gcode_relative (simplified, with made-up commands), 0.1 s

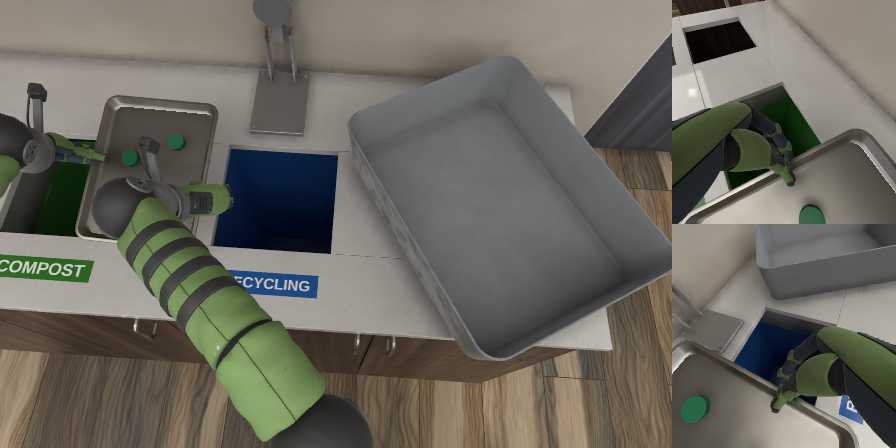R 743 271 1039, 47 38 -80, 16 -92 -35, 2, tips 14 33 147, 21 51 144, 5 49 144. L 801 465 1041, 36 -43 -83, -21 -90 37, 2, tips 13 -37 145, 24 -54 143, 6 -52 144. Camera 363 7 1792, 41 2 -91, 7 -100 1

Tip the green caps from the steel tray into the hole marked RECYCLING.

T1 G91 G1 X1.0 Y-3.5 Z1.1 A-0.1 B0.0 C-0.3 S0.0
T2 G91 G1 X1.7 Y-3.5 Z0.1 A-0.3 B-0.2 C-0.2 S0.0
T2 M100 (thumb) 1.4 -0.7 0.8
